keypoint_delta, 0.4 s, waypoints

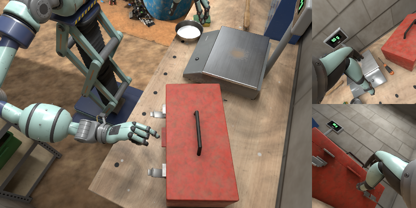R -44 656 262, 83 52 -22, 53 -85 0, 39, tips 15 10 124, 15 84 125, 6 43 74, -10 40 66. L 91 476 647, 0 100 0, -91 0 41, 96, tips 15 12 123, 21 -106 124, 4 -106 125, -13 -107 122. Camera 803, -3 85 52, 100 4 0

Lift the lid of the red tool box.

R545501532503500511505491511t500500500i500499500m500500500r500500499 L501500500
